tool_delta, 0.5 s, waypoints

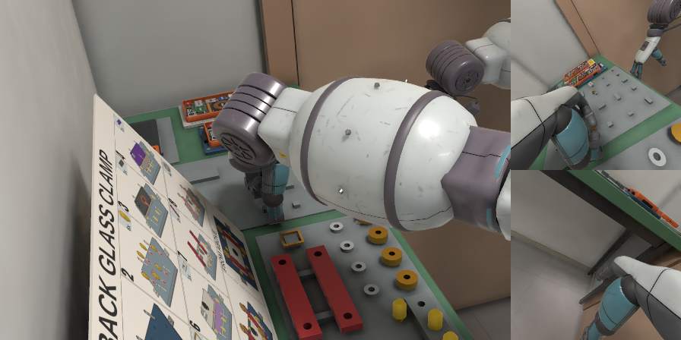R 227 731 1050, 9 100 2, -99 9 -4, 119, tips 21 -14 152, 30 130 154, 6 130 154. L -40 554 752, 0 100 1, 21 1 -98, 2, tips 24 -41 133, 27 -73 136, 9 -54 89. Base. Camera 1407, -6 54 84, 99 11 0

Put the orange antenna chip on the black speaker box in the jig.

R500500500499500501500t500500500i500500500m500500500 L502494475499500499498t500496498i500503500m500500494 B500500500
